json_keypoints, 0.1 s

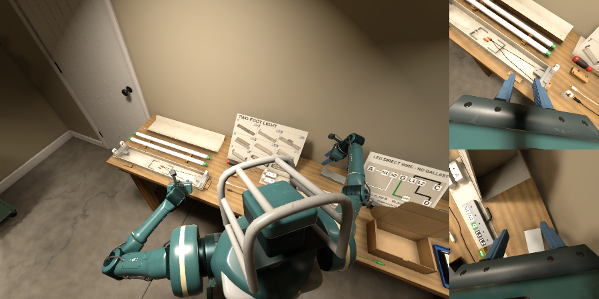R 525 -557 134, 22 25 -94, 74 -67 -1, 66. L 471 255 148, 74 -6 -67, -7 -100 1, 37. Base. Camera -104 135 1050, 64 -10 -76, -14 -99 1
{"right": {"points": [498.7, -586.8, 247.0, 493.1, -527.8, 134.2, 556.8, -585.3, 133.6]}, "left": {"points": [382.5, 262.4, 228.2, 469.4, 226.8, 148.3, 473.4, 283.2, 147.6]}, "base": [0.0, 0.0, 0.000]}

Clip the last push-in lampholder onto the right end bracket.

{"right": {"points": [498.6, -587.1, 247.1, 493.2, -528.0, 134.3, 556.9, -585.5, 133.7]}, "left": {"points": [382.4, 262.5, 228.1, 469.3, 226.9, 148.2, 473.3, 283.3, 147.5]}, "base": [-1.4, -2.3, 0.000]}
